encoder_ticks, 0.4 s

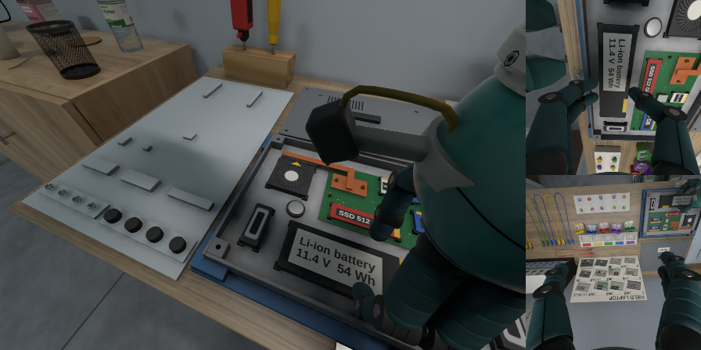R joints 150 92 -101 89 -61 115 119, 398 -388 485, 0 0 -100, 0 100 0, 126, tips 0 -75 146, 12 74 147, -12 74 147. L joints 80 20 -74 119 -113 97 111, 267 -46 64, 0 -1 -100, 100 -1 0, 43, tips 0 30 146, 12 -29 147, -12 -29 147. Torso joints 454. Base. Head 22 49. Camera 179 29 237, 61 24 -75, 37 -93 0
3750,3097,897,3063,1354,3357,3406,126,0,-75,146,12,74,147,-12,74,147,2961,2281,1201,3397,762,3155,3310,43,0,30,146,12,-29,147,-12,-29,147,454,0,0,2048,2295,2603

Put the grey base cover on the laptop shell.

3749,3096,897,3061,1354,3356,3405,126,0,-75,146,12,74,147,-12,74,147,2967,2281,1208,3399,771,3161,3312,43,0,31,146,12,-29,147,-12,-29,147,454,1,0,2048,2295,2603
